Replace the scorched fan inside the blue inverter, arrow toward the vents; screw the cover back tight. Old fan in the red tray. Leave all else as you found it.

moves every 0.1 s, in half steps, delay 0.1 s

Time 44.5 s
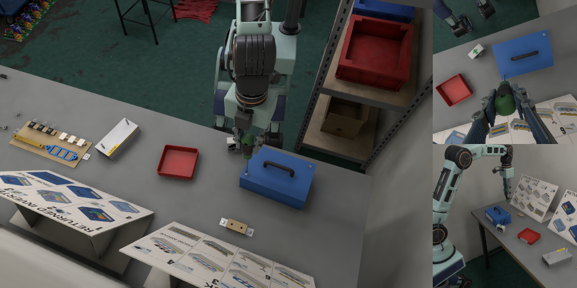C558 R510656347500600500586500448030e513580435

R498500501500612500500
R496500502500612500500e510498502
R497500504500614500500
R499500503499614498500
R501500502499614498500
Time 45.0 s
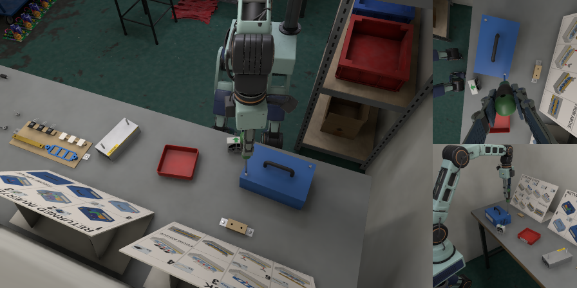C558 R509656348500600500495500400030e517579435

R499500503502616499500
R499500503502608499500
R501506502500568500500
R500512500500514500500
R499510498501454502500
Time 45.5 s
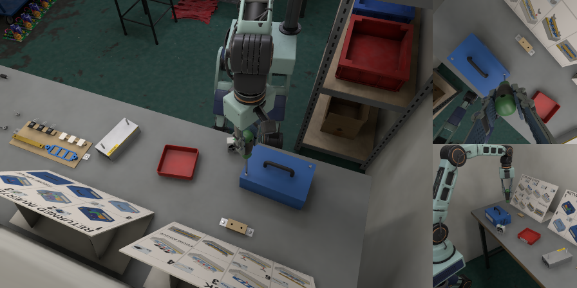C558 R510657348500600500422500437030e521579435

R499506498501408502500
R499506498500388500500
R499506498500382500500
R501506497500380500500
R502506499500382500500
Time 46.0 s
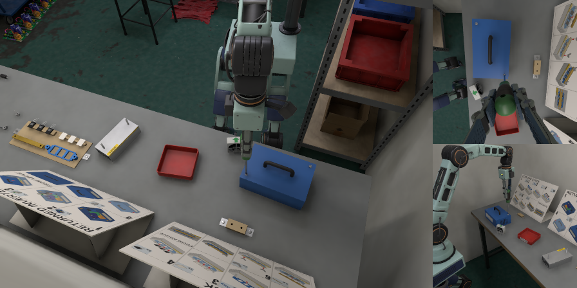C558 R510658347500600499500499400030e518579435

R502506499500382500500
R504506498501382502500e474504497
R504506498503382501500
R503506501502382499500
R502506504502384499500
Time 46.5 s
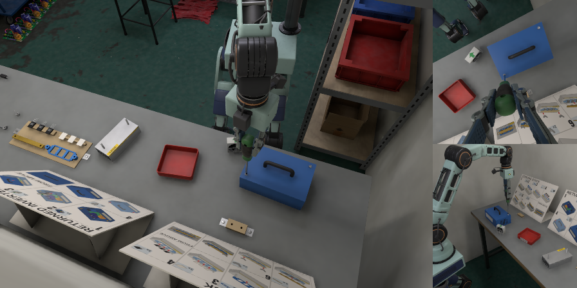C558 R510658347499600500590500456030e513580435

R504506503502384499500
R503506501503384501500
R502506504502382499500
R502506504502380499500
R500506504502384499500
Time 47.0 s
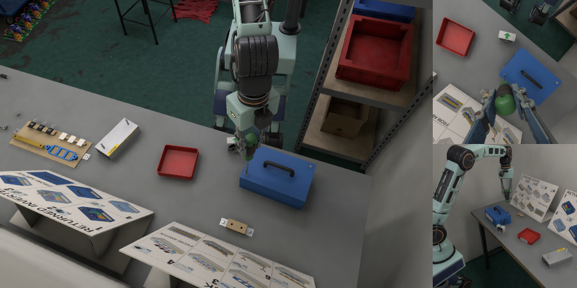C558 R511658347500600499579501561030e508580435

R502506504503384501500
R500506504503382501500
R499506503502382499500
R497506504502382499500e468512498
R499506503502382499500
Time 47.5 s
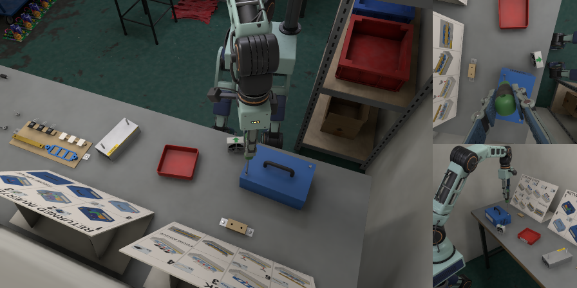C558 R511658348500600499483500598030e503582435

R497506504502390499500
R498506501502432499500
R498506501502476499500
hold
R501506502
